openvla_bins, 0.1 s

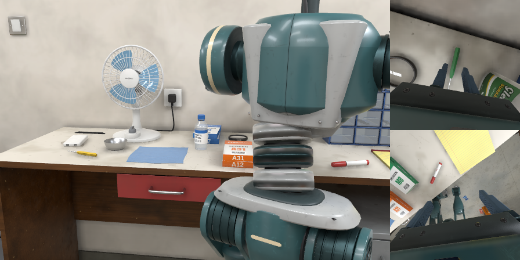R 584 -139 981, 0 98 22, 84 12 -52, 110. L 325 -11 1499, 11 91 40, 99 -6 -13, 34. Base. Camera 469, 1 -98 -22

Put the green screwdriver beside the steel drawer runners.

128 128 128 128 128 128 255 129 132 130 128 128 128 79 128 128 128
